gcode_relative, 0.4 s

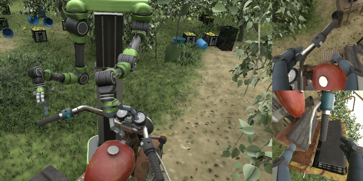R 461 -419 1124, 88 25 -39, 41 -1 91, 120, tips 0 -69 146, 12 67 147, -12 68 147. L 816 36 1240, 26 65 -72, 60 -69 -41, 80, tips 0 49 146, 12 -48 147, -12 -48 147. Camera 1512 -86 1818, -85 18 -49, 17 98 6

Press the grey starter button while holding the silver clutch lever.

M2
